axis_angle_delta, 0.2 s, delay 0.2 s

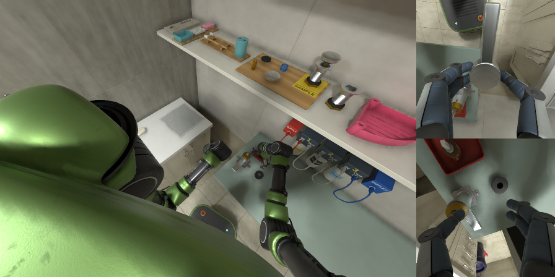R 553 -49 169, -3 -5 -100, -54 -84 6, 74, tips 0 -46 146, 12 45 147, -12 45 147. L 380 193 190, -2 -6 -100, 26 96 -6, 41, tips 0 30 145, 12 -29 146, -12 -27 146. Base. Camera 92 37 976, 45 28 -85, 52 -85 0

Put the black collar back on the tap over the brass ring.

right position: -1.6 -5.1 -8.2; rotation: 0.06 -0.04 1.00 5.6; gripper: 7.5; thumb: 0.0 0.0 0.0; index: 0.0 0.1 0.0; middle: 0.0 0.0 0.0
left position: 0.0 0.0 0.0; rotation: 0.97 0.26 0.00 0.1; gripper: 2.6; thumb: 0.0 -2.6 -0.9; index: 0.0 2.3 -0.8; middle: 0.0 2.0 -0.6
base: 0.0 0.0 0.0
